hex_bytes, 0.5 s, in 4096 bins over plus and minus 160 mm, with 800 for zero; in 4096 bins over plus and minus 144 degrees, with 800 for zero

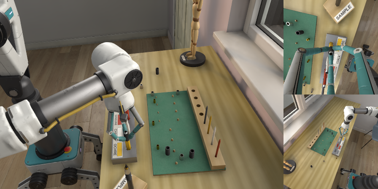R -95 572 462, 1 100 0, -96 1 27, 10, tips 0 -11 198, 11 6 198, -9 6 198. Base. Camera 1411, -5 65 76, 100 8 0

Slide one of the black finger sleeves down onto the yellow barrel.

8007E166A800800800E848007638248B486182F75486D830800800800
